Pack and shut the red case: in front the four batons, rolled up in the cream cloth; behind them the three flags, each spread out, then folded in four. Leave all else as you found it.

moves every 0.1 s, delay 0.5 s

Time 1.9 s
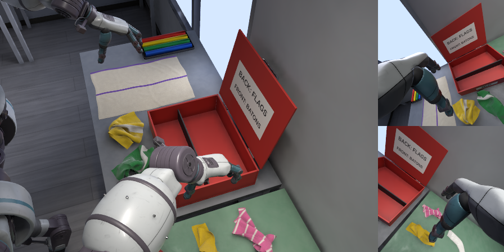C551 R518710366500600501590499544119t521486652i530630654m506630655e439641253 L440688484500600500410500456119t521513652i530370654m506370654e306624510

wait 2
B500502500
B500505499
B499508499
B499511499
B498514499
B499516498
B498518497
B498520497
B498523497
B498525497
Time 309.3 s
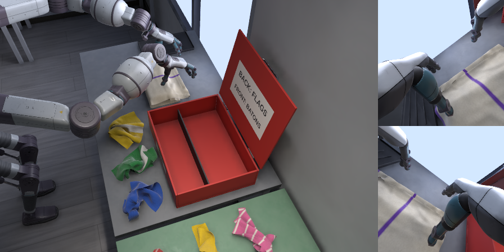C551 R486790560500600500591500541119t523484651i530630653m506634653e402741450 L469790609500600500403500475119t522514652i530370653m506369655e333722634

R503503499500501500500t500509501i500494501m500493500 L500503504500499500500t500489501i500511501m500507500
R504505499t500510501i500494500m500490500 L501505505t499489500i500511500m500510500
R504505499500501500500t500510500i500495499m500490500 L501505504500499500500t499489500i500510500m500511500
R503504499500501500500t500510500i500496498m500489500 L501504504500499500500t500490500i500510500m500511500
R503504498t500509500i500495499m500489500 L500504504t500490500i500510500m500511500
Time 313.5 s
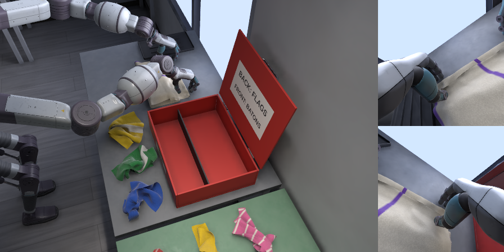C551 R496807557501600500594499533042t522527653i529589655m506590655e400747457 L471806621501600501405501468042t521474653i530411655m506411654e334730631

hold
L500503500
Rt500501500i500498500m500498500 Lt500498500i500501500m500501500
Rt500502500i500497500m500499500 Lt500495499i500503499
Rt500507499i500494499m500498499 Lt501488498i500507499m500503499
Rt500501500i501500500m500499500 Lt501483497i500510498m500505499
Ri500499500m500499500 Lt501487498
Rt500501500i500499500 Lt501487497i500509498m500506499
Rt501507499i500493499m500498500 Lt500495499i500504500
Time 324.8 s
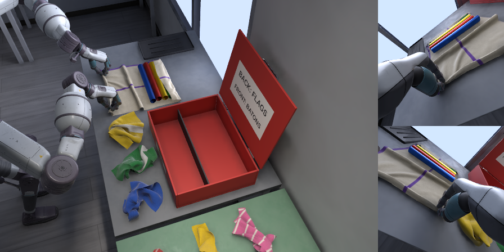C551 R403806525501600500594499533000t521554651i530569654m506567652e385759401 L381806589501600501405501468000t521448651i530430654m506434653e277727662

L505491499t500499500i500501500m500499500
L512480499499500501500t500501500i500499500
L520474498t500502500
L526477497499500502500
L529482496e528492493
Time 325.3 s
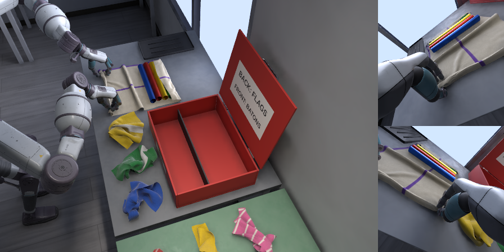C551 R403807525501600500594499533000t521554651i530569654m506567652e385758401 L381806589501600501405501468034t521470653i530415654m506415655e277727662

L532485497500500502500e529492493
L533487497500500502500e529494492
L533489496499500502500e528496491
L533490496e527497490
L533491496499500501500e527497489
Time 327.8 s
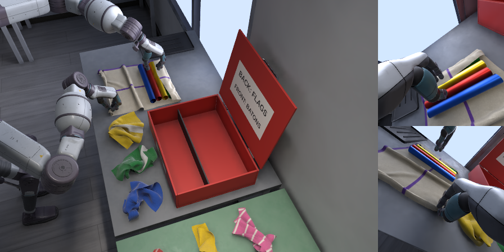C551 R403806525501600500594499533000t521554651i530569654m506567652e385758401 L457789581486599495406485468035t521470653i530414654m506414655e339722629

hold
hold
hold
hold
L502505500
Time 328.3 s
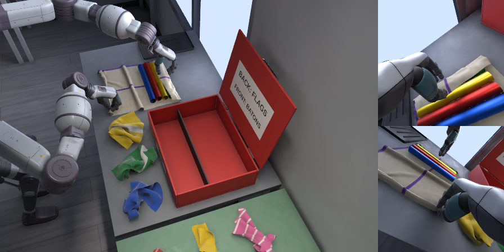C551 R403807525501600500594499533000t521554651i530569654m506567652e385758401 L469796581483598494407482468035t521470653i530414654m506414655e347725619

L502508500
L502510500
L502508501
L502507500
L501506500
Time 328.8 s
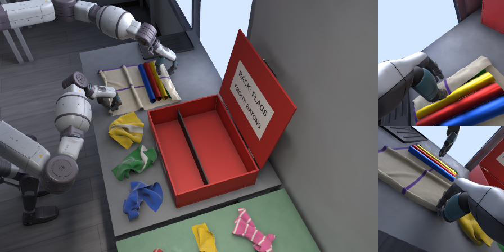C551 R403806525501600500594499533000t521554651i530569654m506567652e385758401 L469796581484599494407483468035t521470653i530414654m506414655e346725619

L501505500
L501504500
L502504500500500499500
L502504500501500498500
L501504501
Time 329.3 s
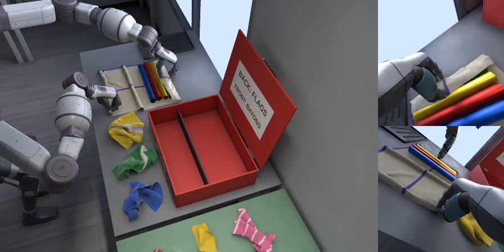C551 R403806525501600500594499533000t521554651i530569654m506567652e385758401 L470800581484599494407483468035t521470653i530414654m506414655e347728618

L501503501
L501504501500500499500
L502504500
L502504500501500498500e500498501
L502503500
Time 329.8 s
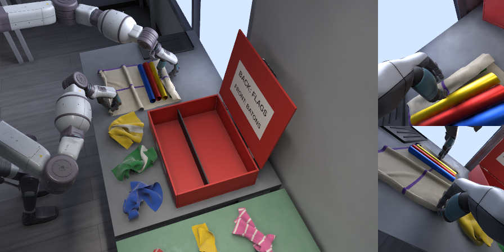C551 R403807525501600500594499533000t521554651i530569654m506567652e385758401 L471802581485599495407484468035t521470653i530414654m506414655e347729617

L501503501t501499500
L501504501500500499500t501498500
hold
hold
Lt501497500
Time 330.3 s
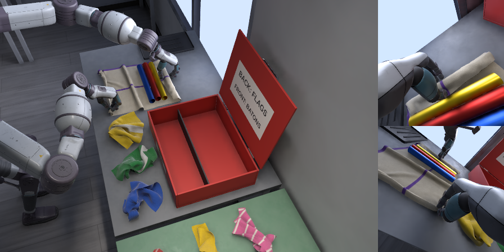C551 R403806525501600500594499533000t521554651i530569654m506567652e385758401 L471804582487599496406487468036t521471653i530414654m506414655e347728617

hold
hold
hold
Lt500496500m500502500
L500501500t500494500i500504501m500505500
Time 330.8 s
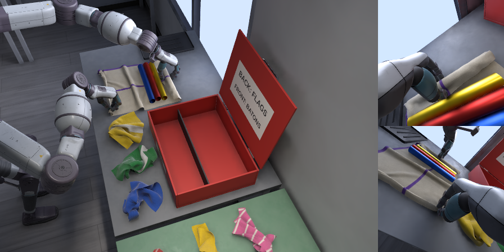C551 R403806525501600500594499533000t521554651i530569654m506567652e385758401 L472805582488599496406488468036t522471653i530414654m506414655e347729618

Lm500505500
Li500505500m500505500
Lt500494499m500503499
Lt500487497i500508498m500505498
Lt501480495i500512497m500507498
Lt501479494i500513496m500507497
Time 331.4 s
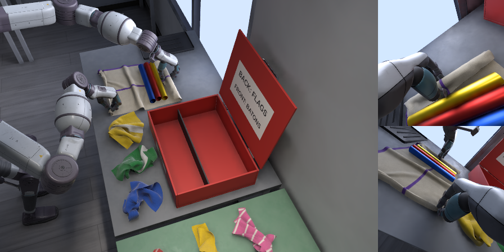C551 R403806525501600500594499533000t521554651i530569654m506567652e385758401 L472804582488599496406488468032t522468654i530416655m506417655e347729618

hold
hold
L500501500
hold
hold
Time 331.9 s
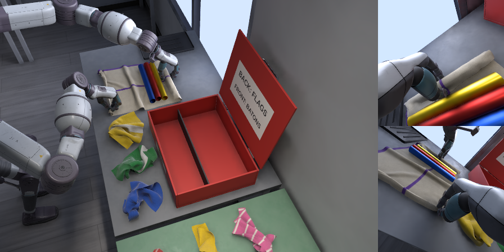C551 R403806525501600500594499533000t521554651i530569654m506567652e385758401 L472805582488599496406488468030t522468654i530417655m505417655e347729618

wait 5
L500498500500500499500
L500495500
L500492500501499498500
L499491500501499498500
L498491499501500498500
L497491499
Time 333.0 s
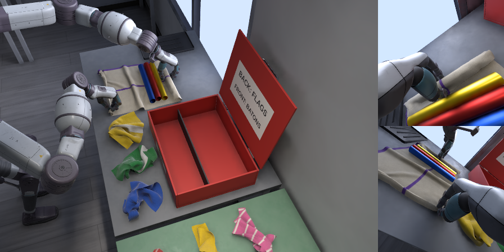C551 R403806525501600500594499533000t521554651i530569654m506567652e385758401 L472805582489599496406488468030t522468654i530417655m505418655e347729618

L497491499500500498500
L496492499
L495493498501500498500
L494493498
L493494498501500499500
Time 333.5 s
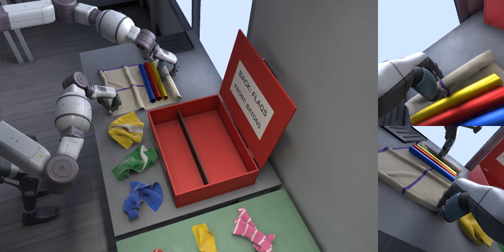C551 R403806525501600500594499533000t521554651i530569654m506567652e385758401 L471801581492600497406491468030t522468654i530417655m505418655e345728620

L493495498500500499500
L493496497500500498500
L493497497
L492497498501500498500
L492498498e494496507
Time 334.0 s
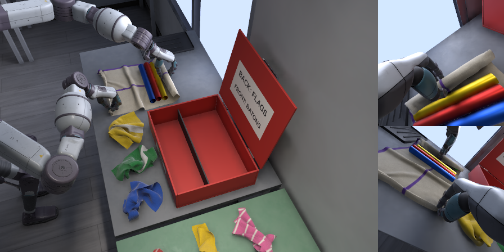C551 R403806525501600500594499533000t521554651i530569654m506567652e385758401 L468797581494600498406494467030t522468654i530417655m505418655e343726623

L492499498501500499500
L492499496500500499500
L492500496500500498500
L491500497
L492500498501500498500
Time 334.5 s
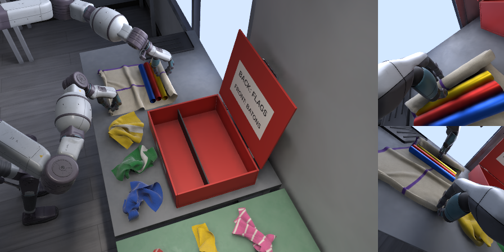C551 R403806525501600500594499533000t521554651i530569654m506567652e385758401 L465796580498600499406498467030t522468654i530417655m505418655e340726627

L492500497
L492501497501500499500
L492501497501500499500
L491502497500500498500
L492503497500500498500
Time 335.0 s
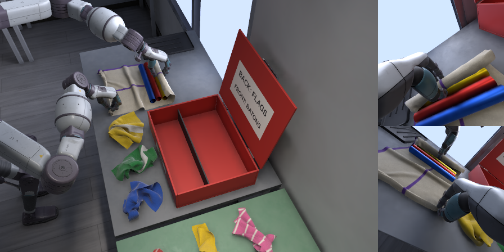C551 R403806525501600500594499533000t521554651i530569654m506567652e385758401 L461795578501600500406501467030t522468654i530417655m505418655e337726630

L492504498500500498500
L493504497
L496502499501500499500e498498502
hold
hold
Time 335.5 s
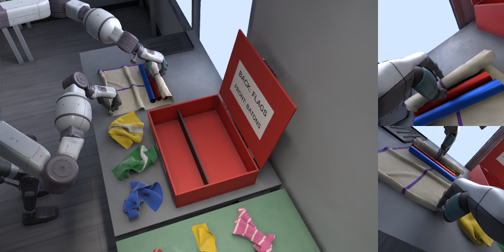C551 R403806525501600500594499533000t521554651i530569654m506567652e385758401 L457796577504600501406504467030t522468654i530417655m505418654e334727632

L500502500
hold
hold
hold
L499501500
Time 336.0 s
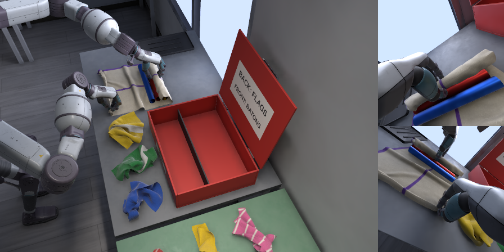C551 R403806525501600500594499533000t521554651i530569654m506567652e385758401 L455797576505600502406506467030t522468654i530417655m505418654e333727633

L499502500m501507498
Lt501485497i500508498m501504499
Lt500496498i500500499m500498499
Lt500504500i500494500m500494500
Lt500506500i500494500m500494500
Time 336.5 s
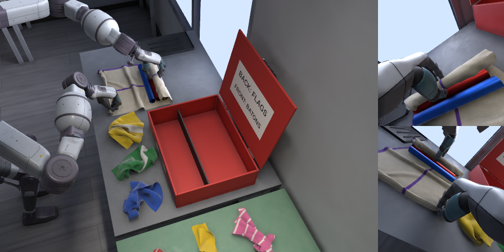C551 R403806525501600500594499533000t521554651i530569654m506567652e385758401 L455797576505600502406505467030t522468654i530417655m505417654e333727633

Lt500506500i500495500m500495500
Lt500503500i500498500m500498500
hold
Lm500501500
hold
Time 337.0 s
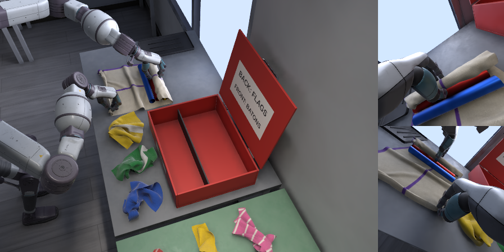C551 R403807525501600500594499533000t521554651i530569654m506567652e385758401 L455798576505600502406505467038t522471653i530412655m506412654e333728633

hold
hold
hold
hold
L499498500
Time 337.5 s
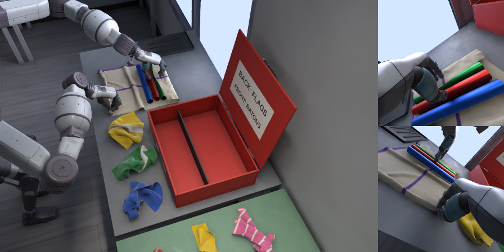C551 R403806525501600500594499533000t521554651i530569654m506567652e385758401 L455798576505600502406505467043t521474653i530410655m506411654e333728633

L494489501
L488480502
L480478504
L474483504499500501500e483489517
L470488505
L469490505
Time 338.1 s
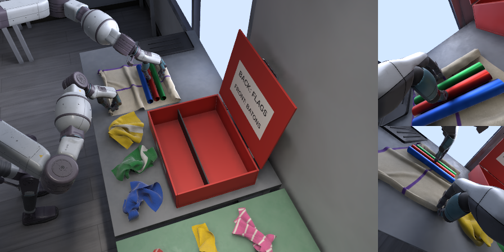C551 R403807525501600500594499533000t521554651i530569654m506567652e385758401 L454797576505600502406505467043t521474653i530410655m506411654e333727634

L468494505
L469496505500500501500
L468498506e479495515
L468498506e478494515
L468499506e478495514
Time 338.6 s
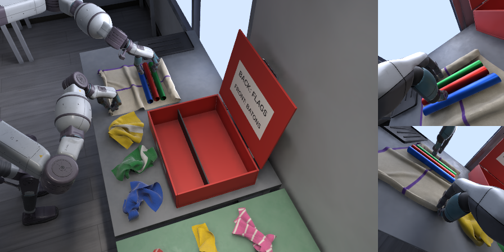C551 R403806525501600500594499533000t521554651i530569654m506567652e385758401 L443789578505600501406505467043t521474653i530410655m506411654e324723642

L468501505500500502500
L468503505
L468503505
L468504506499500501500
L469504506e475498512
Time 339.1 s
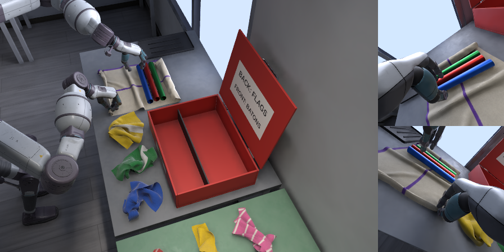C551 R403806525501600500594499533000t521554651i530569654m506567652e385758401 L427787581505600501406505467043t521474653i530410655m506411654e312721650

L469506506
L469507505
L469509505500500501500
L469510505
L470511505e476500508
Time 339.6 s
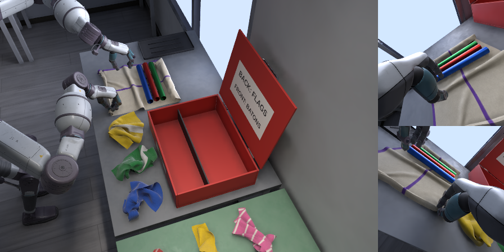C551 R403806525501600500594499533000t521554651i530569654m506567652e385758401 L411788583503600501406504467043t521474653i530410655m506411654e300722656

L471513505500500501500
L472516504
L474520504
L480524503499500501500
L486526503
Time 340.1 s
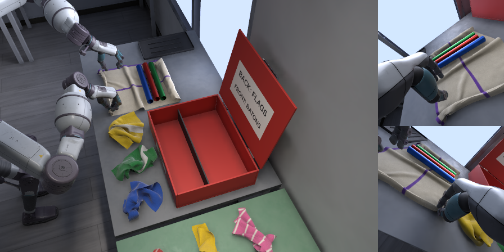C551 R403806525501600500594499533000t521554651i530569654m506567652e385758401 L395792586503600501406503467043t521474653i530410655m506411654e288723660

L493520502500500501500
L497512500
L500506499e503498500
L500505499e502499500
hold
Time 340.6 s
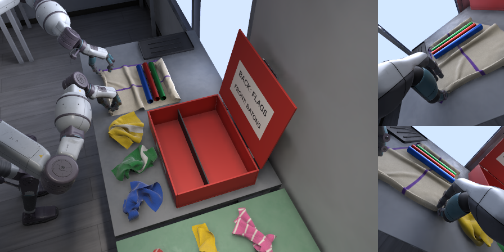C551 R403806525501600500594499533000t521554651i530569654m506567652e385758401 L383802588502600500406502467043t521474653i530410655m506411654e278726662

Lt500499500
hold
hold
Lt500496500i500503500m500503500
Lm500501500
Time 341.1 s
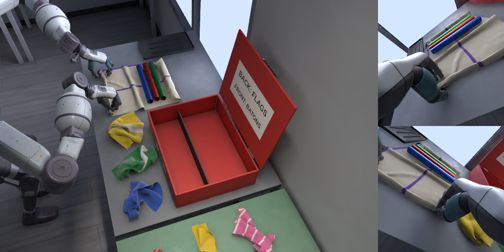C551 R403806525501600500594499533000t521554651i530569654m506567652e385758401 L381806588501600500406501467043t521474653i530410655m506411654e278727662

Lt501486497i500508498m500504499
Lt502476494i499514497m500507498
Lt502478494i499514497m500508498
Lt499510502i500495501m500499501
Li501490503
Lt499513504i501493502m500497501
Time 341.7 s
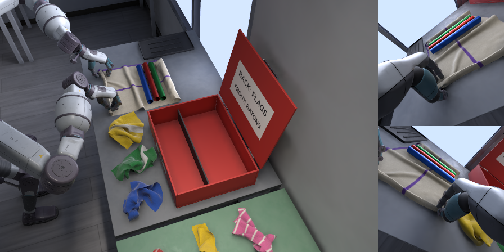C551 R403806525501600500594499533000t521554651i530569654m506567652e385758401 L381807588501600500406501467035t521469653i530415654m506413654e278727662

Lt500497500i500503500m500502500
Lt501487498i500509498m500505499
Lt502483496i499511498m500506499
Lt502484495i500510497m500505498
Lt502480493i500513496m500508498
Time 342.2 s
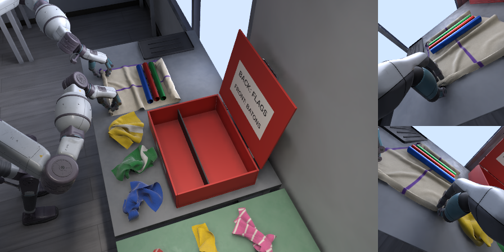C551 R403806525501600500594499533000t521554651i530569654m506567652e385758401 L381807588501600500406501467030t521467653i530417654m506415654e278727662

Li500511496m500507498
Lt501486495
Lt501485494i499513496m500504499
Lt501484494i499514496
Li499515495m500503500
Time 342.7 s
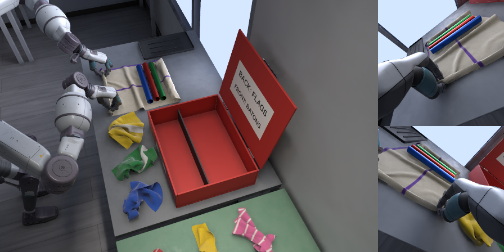C551 R403806525501600500594499533000t521554651i530569654m506567652e385758401 L381807588501600500406501467002t523449649i530428652m506424652e278727662

Lt502483493i500516494m500503500
Lt502482493i500517494m500504500
hold
Lt502481493i499518494m500503499
Lt502480492m501504499
Li500519493
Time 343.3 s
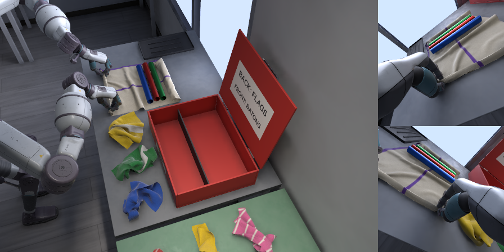C551 R403806525501600500594499533000t521554651i530569654m506567652e385758401 L381807588501600500406501467000t522447649i529428653m506431651e278727662

Lt502479491m500504498
Li499520492m500504498
Lm500504498
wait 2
R503492501 L503493502
R507485502 L507485502
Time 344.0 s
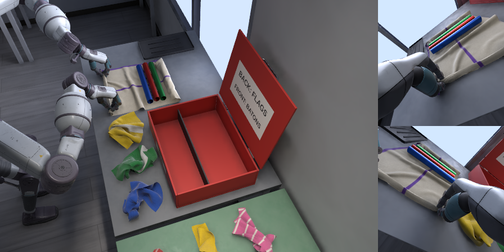C551 R403806525501600500594499533000t521554651i530569654m506567652e385758401 L381807588501600500406501467000t523448651i531428654m506433652e278727662

R509480503 L509479503
R508482502 L509480502
R509481503 L509481503
R509481503e507489503 L509481503e504489501
R510482503e507489504 L510481504
R510481503e507489504 L510482504
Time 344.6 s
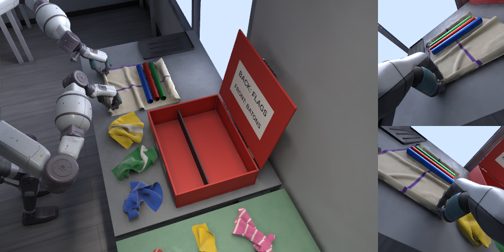C551 R405803526501600500594499533000t521554651i530569654m506567652e386756401 L383803588501600501406501467000t522447650i529428654m506433651e279725662

R510482504e506491505 L511482503
R511482504 L511482504
R512483504 L511482504
R512484504 L511483504
R512483504 L512483504
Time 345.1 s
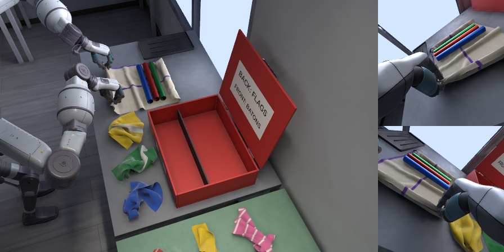C551 R409793527501600500594499533000t521554651i530569654m506567652e389751403 L388793590501600500406501467000t522447650i529428654m506433651e281721662

R512483504 L513483504
R513484505 L513484504
R514484505 L513484504
R514484505e506489505 L513485505
R514485504 L514485506
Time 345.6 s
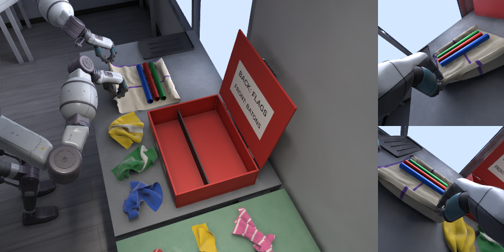C551 R415785529501600500594499533000t521554651i530569654m506567652e392747406 L393784592501600501406501467000t522447650i529428654m506433651e283718662

R514485505 L514485505e507491499
R514485505 L515485505e507491499
R515486505 L515486505e508493498
R515487505 L516487505e510493497
R516488506 L516487505e510493497
